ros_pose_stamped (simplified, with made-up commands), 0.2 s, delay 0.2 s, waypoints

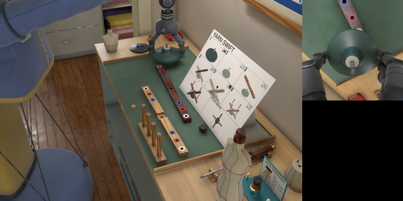R 703 270 77, 0 -1 -100, -97 24 0, 139, tips 0 -83 177, 15 78 179, -15 78 179. Camera 760 -1192 862, -8 80 -60, 100 8 -2
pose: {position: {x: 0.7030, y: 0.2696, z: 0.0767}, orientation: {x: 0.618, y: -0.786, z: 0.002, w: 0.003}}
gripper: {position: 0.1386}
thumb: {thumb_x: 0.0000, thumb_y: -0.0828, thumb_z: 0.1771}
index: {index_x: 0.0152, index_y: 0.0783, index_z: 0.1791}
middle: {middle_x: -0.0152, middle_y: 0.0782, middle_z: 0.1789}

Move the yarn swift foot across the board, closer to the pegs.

pose: {position: {x: 0.6511, y: 0.2151, z: 0.0828}, orientation: {x: 0.573, y: -0.820, z: -0.002, w: 0.002}}
gripper: {position: 0.1240}
thumb: {thumb_x: 0.0000, thumb_y: -0.0539, thumb_z: 0.1804}
index: {index_x: 0.0152, index_y: 0.0570, index_z: 0.1823}
middle: {middle_x: -0.0152, middle_y: 0.0558, middle_z: 0.1818}
